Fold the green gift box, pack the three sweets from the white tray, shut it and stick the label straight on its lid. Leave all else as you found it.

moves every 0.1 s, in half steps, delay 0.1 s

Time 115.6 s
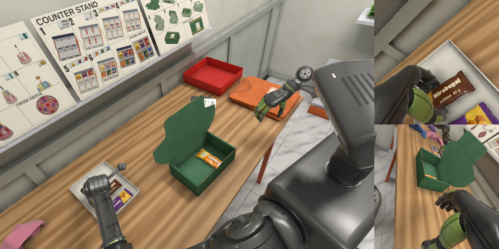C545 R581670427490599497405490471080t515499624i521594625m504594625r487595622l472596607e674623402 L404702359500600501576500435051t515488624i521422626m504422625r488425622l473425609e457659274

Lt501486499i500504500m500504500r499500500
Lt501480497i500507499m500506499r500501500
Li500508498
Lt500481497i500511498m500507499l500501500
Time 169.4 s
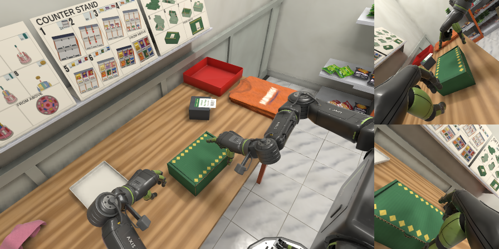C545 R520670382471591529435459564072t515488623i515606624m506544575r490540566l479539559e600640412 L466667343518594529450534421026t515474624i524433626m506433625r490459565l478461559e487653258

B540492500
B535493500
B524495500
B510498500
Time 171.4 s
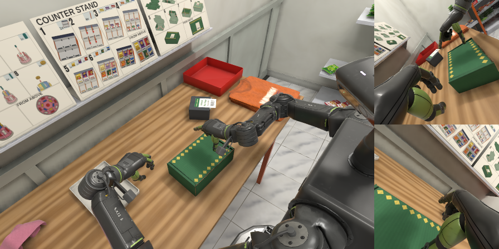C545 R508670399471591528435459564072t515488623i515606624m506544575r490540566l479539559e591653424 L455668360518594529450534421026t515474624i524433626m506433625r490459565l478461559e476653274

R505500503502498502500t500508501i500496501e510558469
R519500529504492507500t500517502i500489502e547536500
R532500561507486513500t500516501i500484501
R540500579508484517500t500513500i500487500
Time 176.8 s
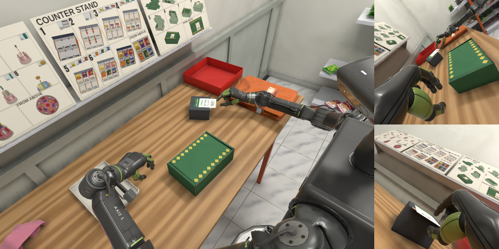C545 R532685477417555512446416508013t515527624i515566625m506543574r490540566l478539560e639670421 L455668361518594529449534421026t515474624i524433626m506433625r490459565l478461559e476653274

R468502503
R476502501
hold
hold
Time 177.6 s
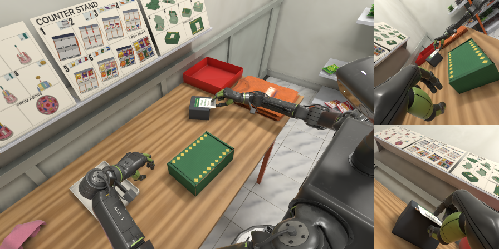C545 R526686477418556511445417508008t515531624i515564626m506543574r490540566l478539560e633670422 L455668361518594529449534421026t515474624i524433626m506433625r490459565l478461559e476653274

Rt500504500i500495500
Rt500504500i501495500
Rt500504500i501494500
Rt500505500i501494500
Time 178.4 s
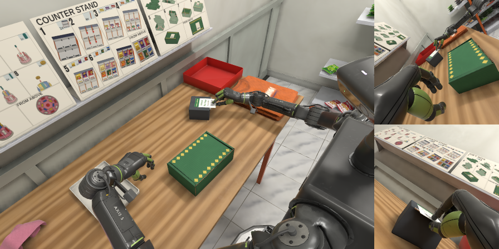C545 R526686477418556511445417508000t515538626i516556627m506543574r490540566l478539560e634670422 L455668361518594529449534421026t515474624i524433626m506433625r490459565l478461559e476653274

Rt501516493i503480492m500500497r500500497
Rt501517494i503480492m500500497r500500497l501501497
Rt501515494m500500497r500500497
Rm500500497r500500497l501500498
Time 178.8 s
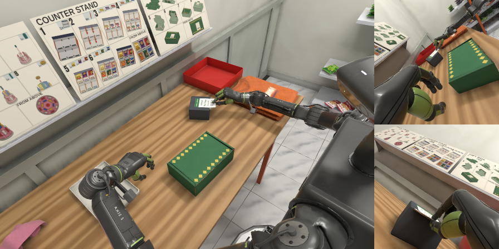C545 R526685477417555512445417508000t515541624i517554626m506543571r490540563l479540557e633670422 L455668361518594529449534421026t515474624i524433626m506433625r490459565l478461559e476653274

Rm500500497r500500497l500500498
Rm500500497r500500497l500500498
Rm500500497l500500498e501494506
Rm500500497r500501497l500501498e507482513
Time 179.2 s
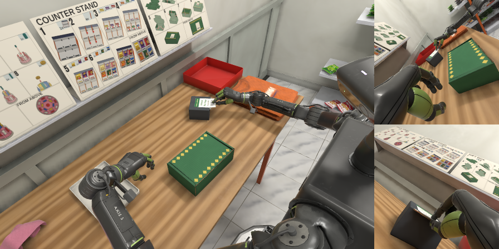C545 R526685477417555512445417508000t515541623i517554626m506544567r490540560l479540554e634669423 L455668361518594529449534421026t515474624i524433626m506433625r490459565l478461559e476653274

Re508474517
Rm500501498l500501498e506472517
Re506472517
Rt502514495m500501498r500501499l500501499e504472518
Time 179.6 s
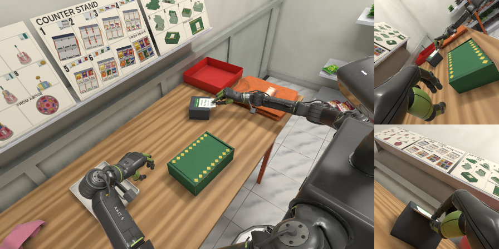C545 R525685477417555511445417508000t516541623i517554626m506544564r490541557l478541552e635665425 L455668361518594529449534421026t515474624i524433626m506433625r490459565l478461559e476653274

R502502500e503472516
Re501472514
Rr499501499e499472515
Re497470515
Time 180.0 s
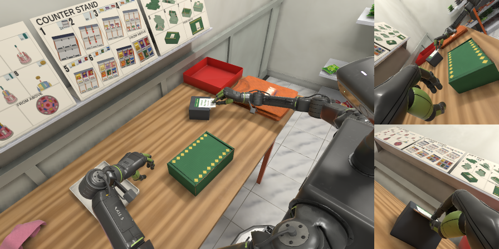C545 R525685477417555511445417508000t516541624i517554626m506545562r490542556l478542551e636658429 L455668361518594529449534421026t515474624i524433626m506433625r490459565l478461559e476653274

Re497470513
Re495470513
Re494474511
R504502499e498474509
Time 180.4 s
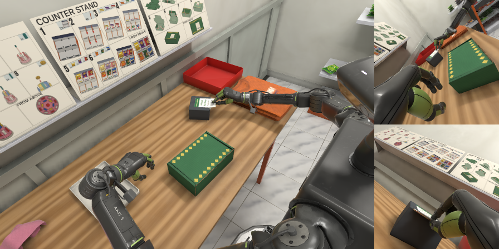C545 R525685477417555511445417508000t516541624i517554626m506545562r490542556l478542551e635652432 L455668361518594529449534421026t515474624i524433626m506433625r490459565l478461559e476653274

R510494498500502502500e504480507
R516486499501502504500e515490501
R522476497501500506500t501513495i502480491r500501500e520494500
R528464496502500510500
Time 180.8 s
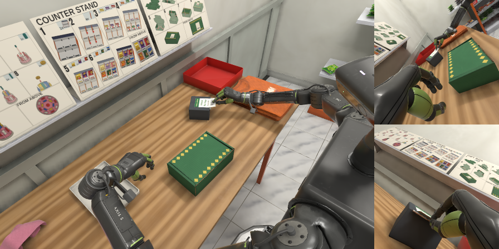C545 R526683477416554512447416508000t516542624i518552626m506545562r490542556l478542551e638649433 L454668361518594529449534421026t515474624i524433626m506433625r490459565l478461559e476653274

R527456494503500512500
R521446493503500516500
R511432485505500523500
R501426469504504526500
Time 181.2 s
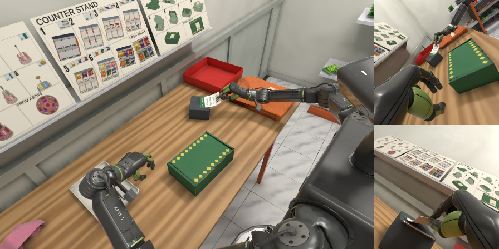C545 R532672476411544513457410506000t516542624i520551625m506545562r490543556l478542551e644648432 L455668361518594529449534421026t515474624i524433626m506433625r490459565l478461559e476653274

R490452428504512520500t502514494i500484492
R483484395504520509500e536546469
R478498382501522506500e524564462
R479500386503522503500t504514495i502485493e509576455
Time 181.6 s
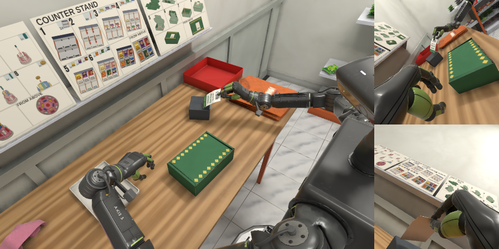C545 R529664460409533524468405508000t515542623i517551625m506545562r490543556l478542551e652656426 L455668361518594529449534421026t515474624i524433626m506433625r490459565l478461559e476653274

R479502388503522503500e497580451
R480502390503520503500
R479502386503522503500t503513495i497484492
R479502378505524503500t506511496
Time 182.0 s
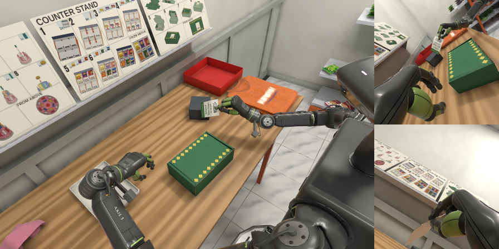C545 R525664436413529539473404512000t513545622i524547624m506545562r490543556l478542551e649674415 L455668361518594529449534421026t515474624i524433626m506433625r490459565l478461559e476653274

R477502370504524501500t504510496i497489495
R475500370503526503500
R475502370503526503500
R475502370503524503500e420564397
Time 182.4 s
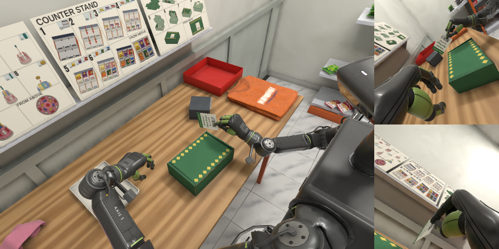C545 R520664412420527553477404515000t508545622i518545623m506545562r490543556l478542551e639687403 L455668361518594529449534421026t515474624i524433626m506433625r490459565l478461559e476653274

R476506382503520503500
R477518407502516502500
R479532435502510502500
R485542460
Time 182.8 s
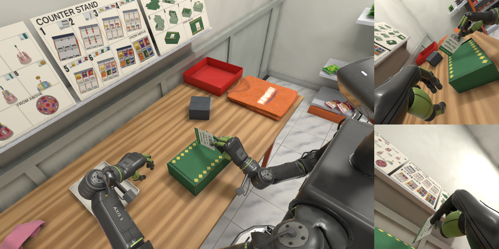C545 R514667385430525567482403517000t507546622i518544622m506545562r490543556l478542551e621699378 L455668360518594529449534421026t515474624i524433626m506433625r490459565l478461559e476653274

R493548479498500498500
R502546489495500497500
R507536492495498497500e506500501
R505518497
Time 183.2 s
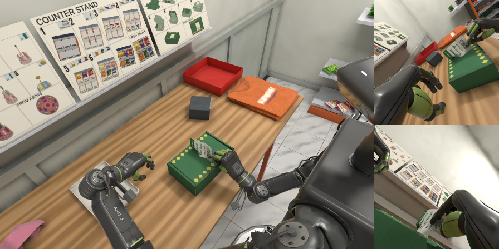C545 R513677381431526567481404519000t507547621i518543622m506545562r490543556l478542551e622700375 L455668361518594529449534421026t515474624i524433626m506433625r490459565l478461559e476653275

R502504502500500498500
hold
hold
R502490500
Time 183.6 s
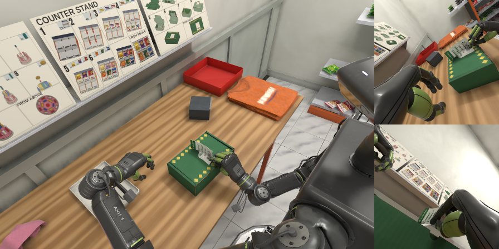C545 R513679381431527567481404519000t507547621i518543622m506545562r490543556l478542551e622700376 L455668360518594529449534421026t515474624i524433626m506433625r490459565l478461559e476653275

R502482502
R502478502
R502478502
R502478502495500503500
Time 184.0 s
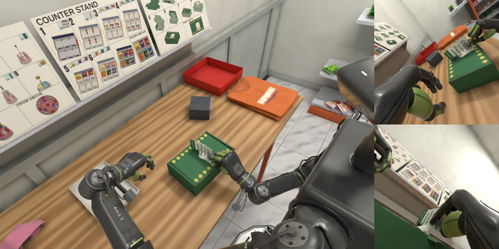C545 R513676381431528567480404519000t507547621i518542622m506545562r490543556l478542551e622700375 L455668361518594529449534421026t515474624i524433626m506433625r490459565l478461559e476653275

R502478500490500508500
R504480499477502517500
R504482501463504527500
R504484501452506533500
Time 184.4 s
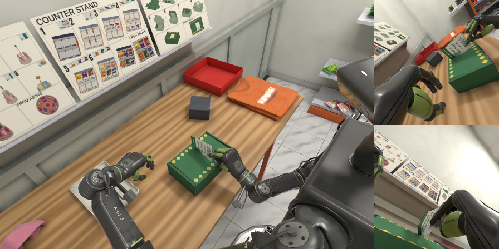C545 R513672381429530564490406532000t507548621i518542622m506545562r490543556l478542551e619700371 L455668361518594529449534421026t515474624i524433626m506433625r490459565l478461559e476653275

R502486502449506536500e474504459
R502486502449506536500e475500460
R505486503449506536500e471498472
R505488503449508538500e462494496
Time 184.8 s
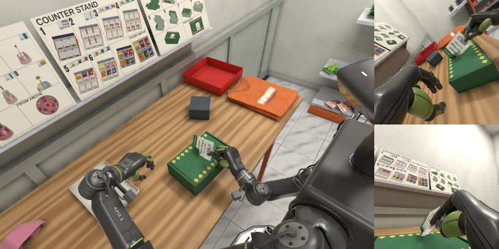C545 R513669381423532555512422562000t507548621i518542622m506545562r490543556l478542551e615701364 L455668360518594529449534421026t515474624i524433626m506433625r490459565l478461559e476653275

R504492501449510538500e454492514
R502496502449512536500e451488519
R502498502448514534500e451486517
R504500501450514534500e454486514
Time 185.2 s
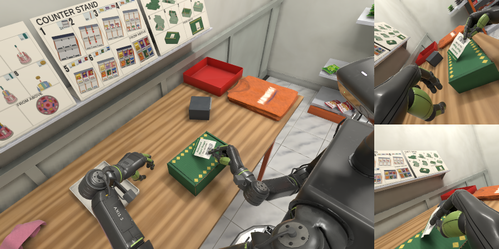C545 R513668381417529548537464586000t507548621i519542621m506545562r490543556l478542551e604698366 L455668361518594529449534421026t515474624i524433626m506433625r490459565l478461559e476653275

R504502501449514536500e456486516
R502502500449514536500e458484515
R502502502452512531500e464484514
R502500502469508519500
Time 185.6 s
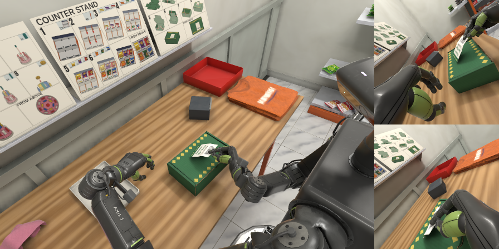C545 R513669381414524546549510586000t507548621i519542621m506545562r490543556l478542551e596695370 L455668361518594529449534421026t515474624i524433626m506433625r490459565l478461559e476653275

hold
R504498499
hold
hold
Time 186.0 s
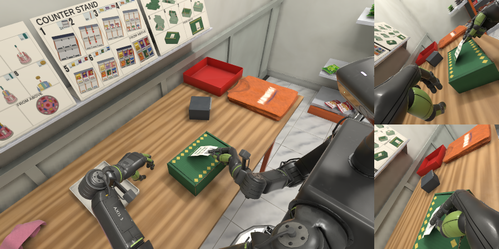C545 R513669381414524546550521584000t507548621i519541621m506545562r490543556l478542551e595695370 L455668360518594529449534421026t515474624i524433626m506433625r490459565l478461559e476653274

hold
R498500500510504498500e482490520
R494502499518510496500e470480531
R490504502519514494500
R490504500519512494500
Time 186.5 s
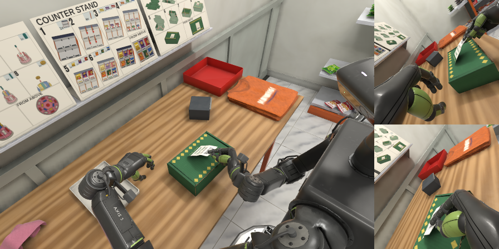C545 R512669381416522550554514583000t507548621i519541621m506545562r490543556l478542551e592693373 L455668360518594529449534421026t515474624i524433626m506433625r490459565l478461559e476653275

R492502500519512494500
R494504499518512496500
R498508498510506498500
R500512500504502499500
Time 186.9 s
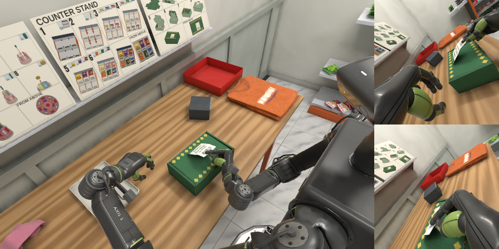C545 R510670381423518561562500578000t507548621i519541621m506545562r490543556l478542551e588691372 L455668360518594529449534421026t515474624i524433626m506433625r490459565l478461559e476653274

R502512502
R504512501
R504508501
hold
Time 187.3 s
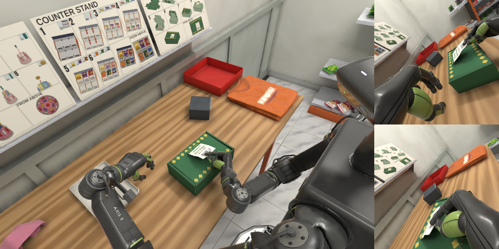C545 R510674381423517562563498578000t507548621i519541621m506545562r490543556l478542551e589692372 L455668361518594529449534421026t515474624i524433626m506433625r490459565l478461559e476653274

R502498500
hold
L510498506i500501500
R504500499 L540500534495500503500t501494499i499504499m500502499
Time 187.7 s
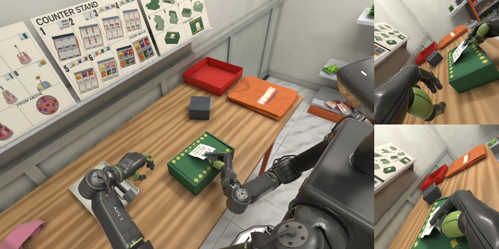C545 R510674381423517562563498578000t507548621i519541621m506545562r490543556l478542551e589692372 L455668361518594529449534421026t515474624i524433626m506433625r490459565l478461559e476653275

R505502497 L574504566489498506500t500497500i500502500m500503500
R507502496 L589502579487498507500t501492498i499504499m500504499l501500499
R508502498 L591502580489498506500t500501501i500500501m500501501l501500500
R506500499 L589504579489496506500t500494498i500503499m500502499
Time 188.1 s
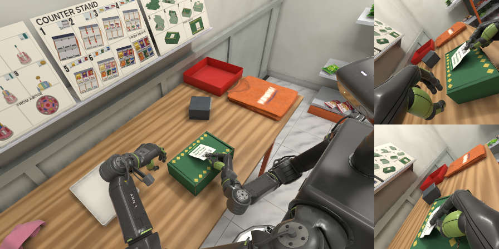C545 R510675381423517562563498578000t507548621i519541621m506545562r490543556l478542551e590692371 L468669372515596522449527418018t515469624i524436625m506436625r490459565l479461559e476654280

L587504577489496506500t499504501i500499500m500499501l500500501
R502498498 L583506572491498506500t500503501i500499500e511506567
L576510567493498506500
L564518558495500503500
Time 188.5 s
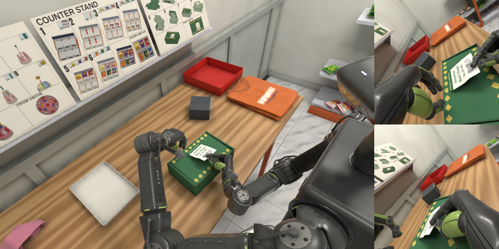C545 R511675381423517562563498578000t507548621i519541621m506545562r490543556l478542551e590692371 L486671388509599515450517415018t515470624i523437625m506436625r490459566l479461560e478655293

L549524546
L539530536
L531532528
L518530517
